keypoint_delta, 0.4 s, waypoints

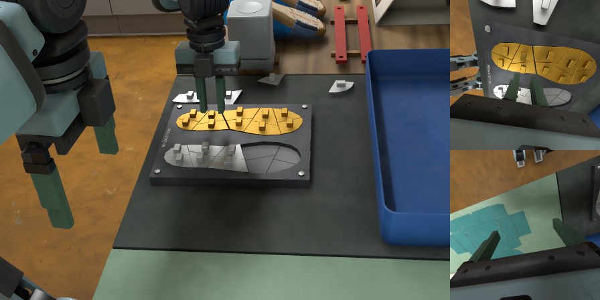R -180 396 500, 0 100 0, 23 0 97, 110. L -77 624 979, -2 99 -12, 98 0 -18, 23. Base. Camera 695, -5 60 80, 100 9 0

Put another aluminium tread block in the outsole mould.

R500500500 L454519597503501521504501526 B500500500
